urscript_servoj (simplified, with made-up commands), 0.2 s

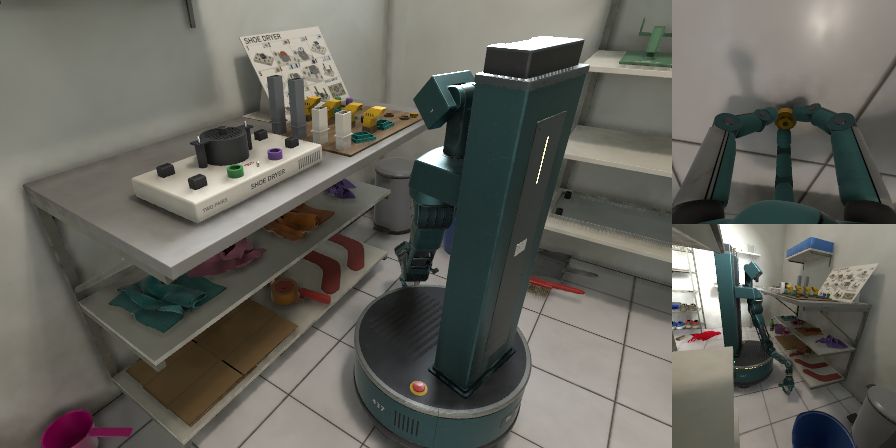R joints 41 20 56 -38 -55 -113, 378 -330 34, 0 0 -100, 3 100 0, 22, tips 0 -17 152, 18 10 152, -17 10 153. Torso joints 33. Base. Camera -515 821 1199, 67 -54 -50, -64 -77 -2
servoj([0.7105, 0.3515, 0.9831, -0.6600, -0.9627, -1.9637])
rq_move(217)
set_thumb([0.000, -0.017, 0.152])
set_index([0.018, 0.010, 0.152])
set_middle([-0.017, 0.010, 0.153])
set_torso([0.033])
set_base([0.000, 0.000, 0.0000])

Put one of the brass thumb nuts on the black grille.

servoj([0.7248, 0.3489, 0.9870, -0.6589, -0.9631, -1.9657])
rq_move(244)
set_thumb([0.000, -0.010, 0.149])
set_index([0.009, 0.006, 0.149])
set_middle([-0.006, 0.006, 0.149])
set_base([0.000, 0.000, 0.0003])
